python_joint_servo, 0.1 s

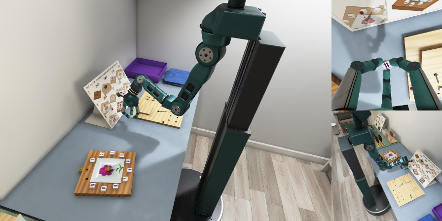R joints 19 11 101 35 -92 123, 465 -68 78, 0 -1 -100, -70 -71 1, 20, tips 0 -19 153, 14 8 152, -17 10 152. Torso joints 718. Base. Camera 118 841 857, 12 -79 -60, -97 -21 9
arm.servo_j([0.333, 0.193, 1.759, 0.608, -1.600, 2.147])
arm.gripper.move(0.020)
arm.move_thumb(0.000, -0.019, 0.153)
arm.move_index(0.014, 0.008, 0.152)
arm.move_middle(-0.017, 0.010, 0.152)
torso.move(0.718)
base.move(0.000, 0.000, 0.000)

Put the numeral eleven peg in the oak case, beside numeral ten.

arm.servo_j([0.156, 0.219, 1.720, 0.555, -1.508, 2.268])
arm.gripper.move(0.006)
arm.move_thumb(0.000, -0.009, 0.149)
arm.move_index(0.007, 0.003, 0.148)
arm.move_middle(-0.007, 0.001, 0.146)
